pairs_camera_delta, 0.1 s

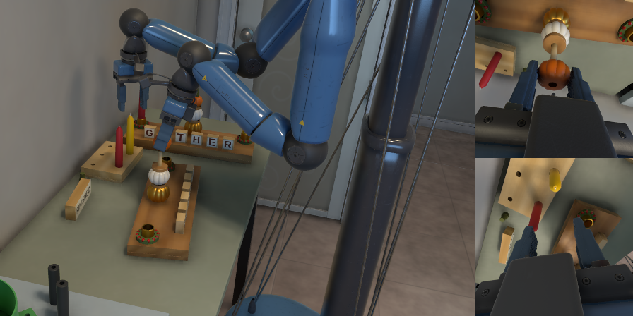R -285 -145 1527, -10 88 46, 87 -14 47, 52. L -180 -43 1353, -37 81 44, -8 45 -89, 43. Base. Camera 803, 11 -88 -46

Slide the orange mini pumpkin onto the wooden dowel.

R: position x=+0 y=+0 z=-1 | L: position x=-4 y=+6 z=+6 rotation rx=+0.1 ry=+0.0 rz=+0.1 grip=-6 | base forward=+0 left=+0 turn_left=+0.0
